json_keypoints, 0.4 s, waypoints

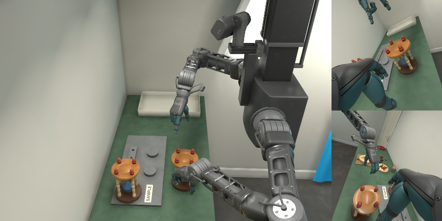R 369 -30 317, -11 7 -99, 51 86 0, 71, tips 15 -12 123, 15 104 124, 6 44 74, -10 40 66. L 347 218 176, 0 -1 -100, -57 82 -1, 66, tips 15 -7 124, 21 -87 126, 4 -88 125, -12 -88 122. Base. Camera 373 1136 1184, 5 -83 -56, -100 -5 -1
{"right": {"points": [382.4, -38.3, 435.5, 345.7, -68.8, 316.3, 391.8, 9.6, 316.8], "thumb": [14.7, -11.8, 123.0], "index": [15.2, 104.5, 124.1], "middle": [6.0, 43.8, 74.1], "ring": [-10.1, 40.3, 65.8]}, "left": {"points": [347.0, 219.7, 296.3, 322.7, 253.4, 175.8, 371.8, 183.0, 176.8], "thumb": [15.1, -6.6, 124.3], "index": [20.7, -87.1, 125.6], "middle": [4.3, -87.6, 124.9], "ring": [-12.4, -87.8, 121.7]}, "base": [0.0, 0.0, 0.000]}

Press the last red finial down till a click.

{"done": true}
